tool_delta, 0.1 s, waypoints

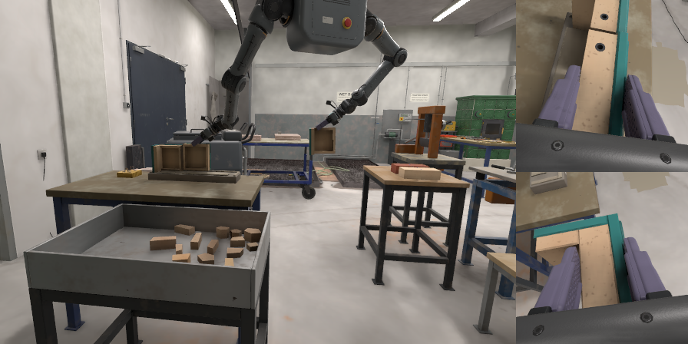R 364 52 1765, -79 60 13, 16 0 99, 44. L -364 151 1694, -80 60 10, 12 0 99, 44. Base. Camera 1141, 0 18 98, 100 -1 0

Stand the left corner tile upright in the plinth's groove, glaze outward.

R502501498500500500490 L501500501499499501490 B500499500
